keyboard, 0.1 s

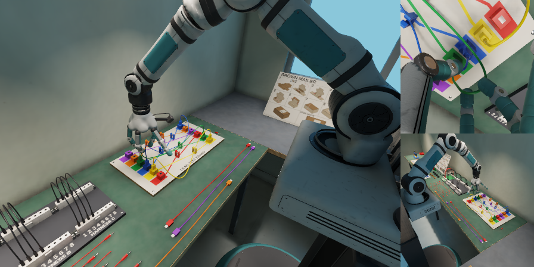R -182 478 640, 0 100 0, -72 0 -70, 29, tips 0 -22 147, 111 -36 131, 13 18 147, -14 19 148, -113 -36 129. Base. Camera 1367, 4 54 84, 100 -7 0

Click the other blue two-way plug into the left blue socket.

> r7 x1
